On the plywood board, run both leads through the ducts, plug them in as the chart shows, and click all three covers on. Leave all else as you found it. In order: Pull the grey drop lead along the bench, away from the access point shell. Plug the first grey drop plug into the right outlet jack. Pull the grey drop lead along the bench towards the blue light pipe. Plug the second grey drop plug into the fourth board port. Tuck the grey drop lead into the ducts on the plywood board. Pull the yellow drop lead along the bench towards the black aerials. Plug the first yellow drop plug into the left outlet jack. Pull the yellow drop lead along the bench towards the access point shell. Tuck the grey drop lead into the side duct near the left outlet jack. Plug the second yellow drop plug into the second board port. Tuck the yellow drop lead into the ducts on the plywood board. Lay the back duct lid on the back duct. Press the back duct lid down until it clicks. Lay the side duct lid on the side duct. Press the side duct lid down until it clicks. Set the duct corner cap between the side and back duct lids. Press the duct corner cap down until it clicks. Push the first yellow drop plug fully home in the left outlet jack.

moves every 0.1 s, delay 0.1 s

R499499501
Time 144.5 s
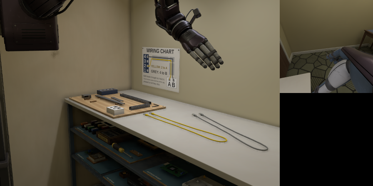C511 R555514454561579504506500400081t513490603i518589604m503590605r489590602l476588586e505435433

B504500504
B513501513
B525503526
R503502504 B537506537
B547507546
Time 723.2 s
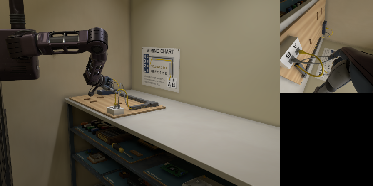C511 R464567624577550540459490591061t513490603i513589604m505536563r492534556l482533550e458501538

R472495513498484488500
R485498507499492494500
R494499503
R498500501500499500500
hold
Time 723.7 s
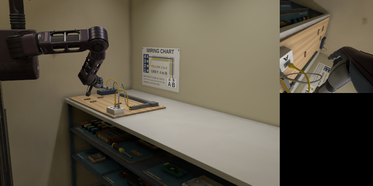C511 R454565629574541554441500581061t513490603i513589604m505536563r492534556l482533550e458499544

hold
hold
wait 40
R502516506t500508500i500490499e502525496
R505533511t500514496i500483491e501550492
R508538513t500516490i500484488e498554492
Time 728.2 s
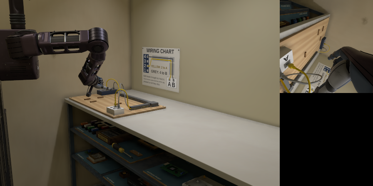C511 R454567630574541554441500581058t513491604i513587604m505536563r492534556l482533550e458503543

R509535512t500513488i500489489e495544498
R508528510t501511491i501490495
R506521508t501511495i501489498
R503511504t501509498i502489500
Rt501510499i501495500
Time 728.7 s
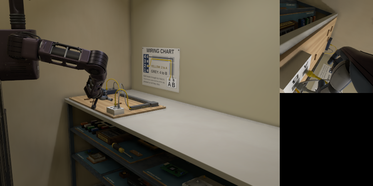C511 R459584635574541554441500581024t514513592i513563592m505536563r492534556l482533550e456524542

Rt500505500i500499500
Rt500504498i501493497m500500499r500500499l500500499
Rt500498500i500498500m500501500r499500500l501500500
Rt500501500
Rt501506498i501494498m500500499r500500499
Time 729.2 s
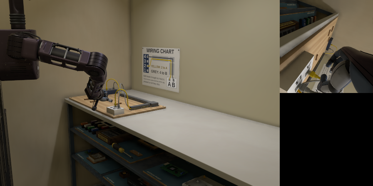C511 R459585635574541554441500581011t514522590i515554590m505536562r492534555l482533549e456525542

Rt500501500i500501500m500499500r501500500
Rt500500501r501500500
R500500501t500498501m500500501r500500501
Rr499500500
hold
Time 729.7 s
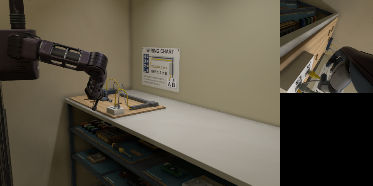C511 R460585635574541554441500581010t514523591i515556591m505536562r492534556l483533550e456525542

hold
R502501503
R506502506
R509503508
R509504508
R508504507
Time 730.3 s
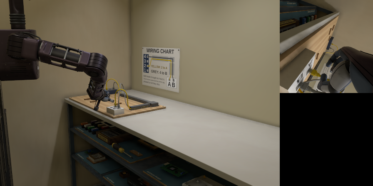C511 R462586637574541554441500581011t514523590i515556591m505536563r491534556l483533550e456526543

R508504507
R509503508
R509504508
R506503505
hold
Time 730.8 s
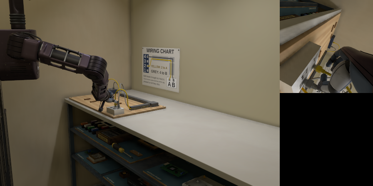C511 R467588641574541554441500581011t514523590i515556591m505536563r491534556l483533550e454529546

hold
hold
Rt501505500i501496500
Ri500496500
Ri500495500
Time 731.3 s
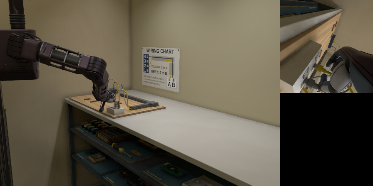C511 R468588641574541554441500581010t514523590i515555591m505536563r491534556l483533550e454530546

Ri500496500
Ri500495501
Ri500495500
Rt500498500i500495500
Ri501495500
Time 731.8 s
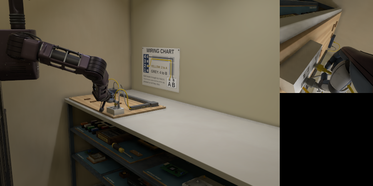C511 R468588641574541554441500581004t514526591i515549592m505536563r491534556l483533550e454530546

Rt501503498i501497498
Rt502514494i503489493m500500498r500500498l500500499
Rt503524486i504481484m500500497l500500498
Rt504527481i506477478r500500497
Rt504527481i506477478m500500497l500500498
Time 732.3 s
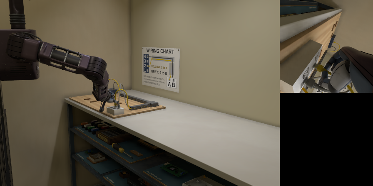C511 R468588642574541554441500581000t515529589i516544591m505536561r491534554l482533549e454530546

Rt504524484i506478481r500500498l501500498
Rt503520487i505480484m500500497r500500498
Rt502516491i504483488r500500498l500500498
Rt502514492i504485490m500500497r500500498
Rr500500498l500500498
R499501501t502516491i504484488m500500498r500501498l500501498
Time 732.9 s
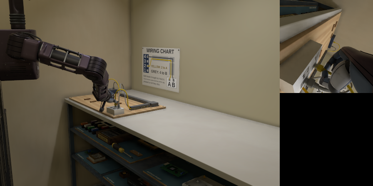C511 R468588642574541554441500581000t515530590i516545592m506537556r492533550l482533545e454530546

R499503502t502514492i504485490m500500498r500501498
R499504502t502516491i504484489
R499505502t502519489i504481486m500501498r500501499l500501499e497509498
Rt503521486i505479483
R500505501t504524483i506478480r500501499
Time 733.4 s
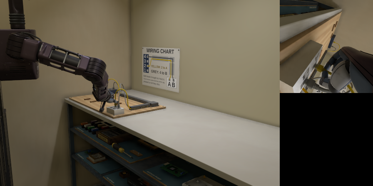C511 R468589642574540554441500581000t514530590i516545592m506537553r492534548l482535543e454531546

Rt505526481i507476477r500501499
Rt505528478i507474474
Rr500501499
R499505501
R499507502
hold
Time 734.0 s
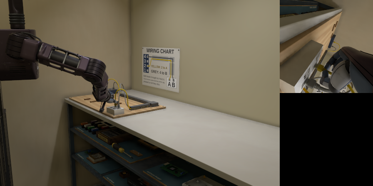C511 R468589642574540554441500581000t514531590i516545592m506538552r492536547l482535543e453532545

hold
hold
R500507502
R500508502
hold
hold
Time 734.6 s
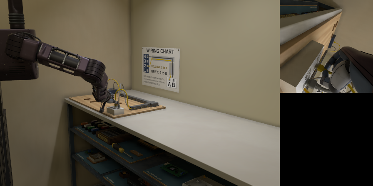C511 R468589642574540554441500581000t514532590i516546592m506538552r492536547l482535543e453533545

R500509502
R500511502
hold
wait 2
R500511502
R500512502
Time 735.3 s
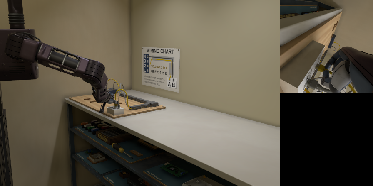C511 R468590642574540554441500581000t513532590i516546592m506538552r492536547l482535543e453533545

hold
hold
R500509502
R500506502
R500502502
R500499502
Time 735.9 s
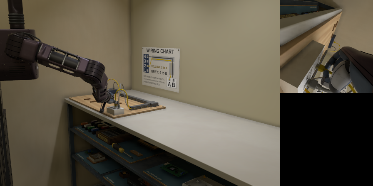C511 R468590642574540554441500581000t513532590i516546592m506538552r492536547l482535543e453533545

R500495502
R500493502
R500493502
hold
hold
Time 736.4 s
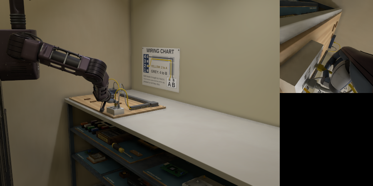C511 R468589642573542554441500581000t513532590i516546592m506538552r492536547l482535543e454532545

R500498502
R500501502
R500502502
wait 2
R500500501
hold
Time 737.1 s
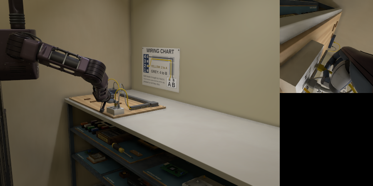C511 R468589642574540554441500581000t513533590i516546592m506538552r492536547l482535543e453533545

hold
hold
R499500501
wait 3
Rt506525479i507473474
Rt505518487i505481484m500500503r500499501l500500501
Rt502502498i500499496m500498506r500498505l501499504
Rt501489501i498512499m500499506r500497506l500499505
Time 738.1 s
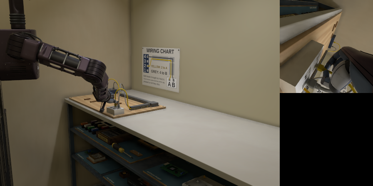C511 R468589642574541554441500581000t513532590i516546592m506537554r492535547l481535543e453532545

Rt501486502i498514500r500499507l500499503
Rt500486502i498514500m500500502
Rt500488501i499505500m500500504l501499503
Rt501489501
Rt501490501i500498501l500500501
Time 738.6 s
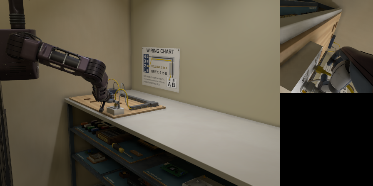C511 R467589643574541554441500581013t514522590i514560591m506536561r492534555l482533549e453532545

Rl500500501
Rt501491500i500499500
hold
Rt502491500
hold
Rt503490501
R494497490
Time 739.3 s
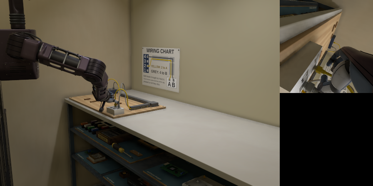C511 R467589643574541554441500581014t513521589i514559591m506536562r492534555l482533550e453532545

R481491481t504490501
R472482476t502496501
R469475478t499505500e508476486
R472469481t498508500e508470489
R478464484t497507500
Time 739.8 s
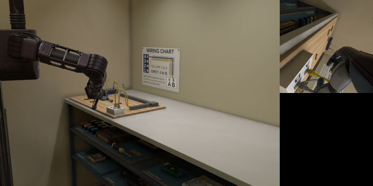C511 R458582634574541554441500581022t517513591i514559591m506536562r492534555l482533550e456525539

R483460487
R487458489
R491467493
R496484498
hold
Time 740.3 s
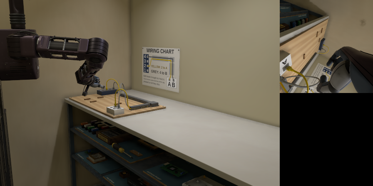C511 R450563627574541554441500581015t514520591i514559591m506536562r492534555l482533550e459509534

hold
R499500501
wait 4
Ri500500501
Rt501498503i500504506m499500505r500500502
Rt501489511i500514512m499504519r499499513l501498505
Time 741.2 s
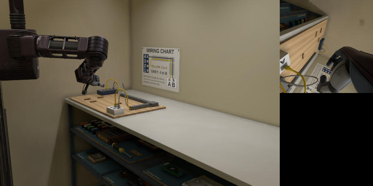C511 R450562627574541554441500581015t514520591i514559591m506536562r492534555l482533550e459509534

Rt501477513i501524512m498523536r498510535l500501524
Rt499474509i503524506m498544537r497540545l497523539
Rt498480502i504514501m498549523r498552533l494548532
Rt498490499i503507499m500534507r499546512l495550513
Rt499496499r501521500
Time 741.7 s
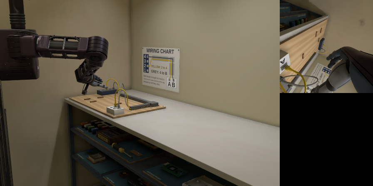C511 R450562627574541554441500581066t514496604i515585605m503565603r489554599l482542583e459509534

Rm501505499r500510498l499514496
Rt500499500
Rl500503499
Rr500501500l500503499
hold
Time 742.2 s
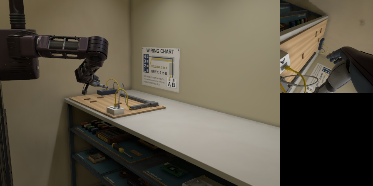C511 R450562627574541554441500581081t513489603i518589604m503590605r489589602l477586587e459509534

hold
hold
hold
hold
hold
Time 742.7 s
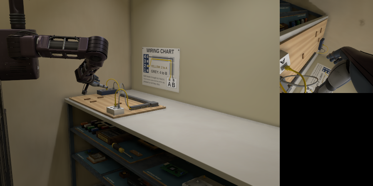C511 R450562627574541554441500581081t513489603i518589604m504590605r489590602l477586587e459509534

hold
hold
hold
hold
hold
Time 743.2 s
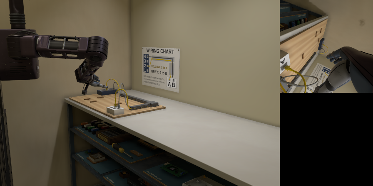C511 R450562627574541554441500581081t513489603i518589604m504590605r489590602l477586587e459509534

done
